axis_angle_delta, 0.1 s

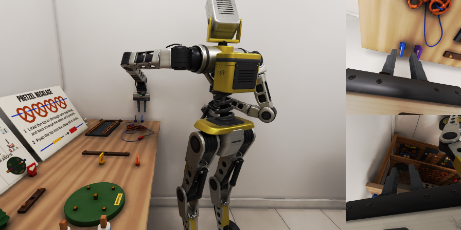R 250 -74 819, 25 37 -89, -97 6 -25, 25. L 535 235 871, 0 0 -100, 44 90 0, 29. Base. Camera -699 646 1208, 85 -45 -27, -46 -89 4

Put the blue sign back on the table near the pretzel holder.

right position: 0.0 0.0 0.0
left position: 0.0 0.0 -0.1; rotation: 0.30 0.16 0.94 0.5
base: 0.0 0.0 0.0
